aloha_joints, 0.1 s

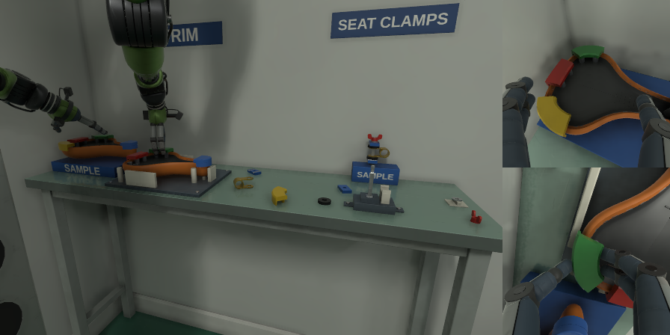R joints -30 17 61 -10 -39 -165, 559 37 76, -1 -1 -100, -94 -34 1, 33, tips 0 -25 145, 12 25 147, -12 25 147. L joints 21 -17 96 58 -51 32, 509 304 145, 77 26 -58, 24 -96 -12, 126, tips 0 75 145, 12 -74 147, -12 -74 147. Torso joints 813. Base. Camera -316 -476 285, 94 21 -28, 21 -98 0
[0.366, -0.296, 1.678, 1.013, -0.883, 0.554, 1.00, 0.000, 0.075, 0.145, 0.012, -0.074, 0.147, -0.012, -0.074, 0.147, -0.518, 0.303, 1.059, -0.177, -0.687, -2.875, 0.26, 0.000, -0.025, 0.145, 0.012, 0.025, 0.147, -0.012, 0.025, 0.147, 0.813, 0.000, 0.000, 0.000]

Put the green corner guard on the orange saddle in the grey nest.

[0.366, -0.296, 1.678, 1.013, -0.883, 0.555, 1.00, 0.000, 0.075, 0.145, 0.012, -0.074, 0.147, -0.012, -0.074, 0.147, -0.518, 0.303, 1.056, -0.178, -0.683, -2.874, 0.31, 0.000, -0.029, 0.145, 0.012, 0.027, 0.147, -0.012, 0.028, 0.147, 0.813, 0.000, 0.000, 0.000]
